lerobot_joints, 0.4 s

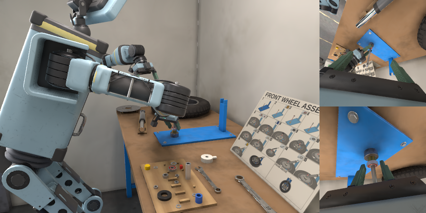R joints 99 19 -100 103 38 -57 61, 510 48 62, 48 39 -79, -63 78 0, 42. L joints 98 68 -61 129 95 -73 -2, 433 214 257, 24 -46 -86, 88 47 0, 110. Torso joints 417. Base. Camera 134 -996 449, 27 93 -25, 96 -28 -2
{"right_j1.pos": 98.8, "right_j2.pos": 18.8, "right_j3.pos": -99.6, "right_j4.pos": 103.2, "right_j5.pos": 37.6, "right_j6.pos": -57.1, "right_j7.pos": 61.4, "right_grip.pos": 38, "left_j1.pos": 98.2, "left_j2.pos": 68.0, "left_j3.pos": -61.0, "left_j4.pos": 129.0, "left_j5.pos": 94.6, "left_j6.pos": -73.2, "left_j7.pos": -2.5, "left_grip.pos": 100, "t1.pos": 417.2, "forward.pos": 0.0, "left.pos": 0.0, "turn_left.pos": 0.0}

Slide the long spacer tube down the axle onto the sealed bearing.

{"right_j1.pos": 99.3, "right_j2.pos": 19.8, "right_j3.pos": -99.3, "right_j4.pos": 105.5, "right_j5.pos": 37.8, "right_j6.pos": -58.3, "right_j7.pos": 61.9, "right_grip.pos": 38, "left_j1.pos": 98.3, "left_j2.pos": 68.0, "left_j3.pos": -61.0, "left_j4.pos": 129.0, "left_j5.pos": 94.6, "left_j6.pos": -73.2, "left_j7.pos": -2.4, "left_grip.pos": 100, "t1.pos": 417.3, "forward.pos": -0.1, "left.pos": 0.0, "turn_left.pos": 0.0}
